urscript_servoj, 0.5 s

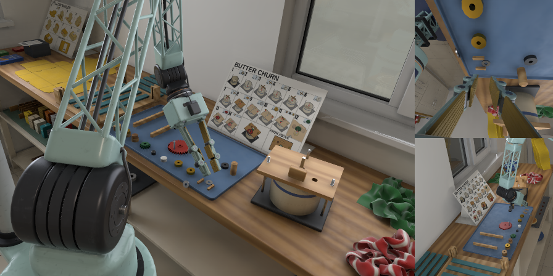R joints -33 46 119 -37 57 -12, 538 128 70, -14 -70 -70, 98 -20 0, 30. Torso joints 167. Base. Camera -148 -395 716, 67 53 -53, 65 -76 7
servoj([-0.5813, 0.8103, 2.0752, -0.6533, 0.9907, -0.2163])
rq_move(211)
set_torso([0.167])
set_base([0.000, 0.000, 0.0000])

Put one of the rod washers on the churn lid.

servoj([-0.5784, 0.8239, 2.0764, -0.6587, 0.9693, -0.2091])
